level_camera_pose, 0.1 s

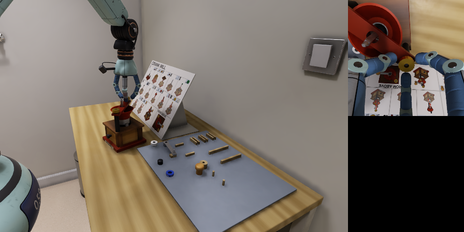R -186 256 807, -4 100 0, -10 -1 100, 33, tips 0 -25 147, 21 13 146, -21 12 147. Base. Camera 428, 1 39 92, 100 -3 0
R454564452496600500490499600033t500500500i500500500m500500500 B500500500

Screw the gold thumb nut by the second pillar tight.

R454564452496600500447498585033
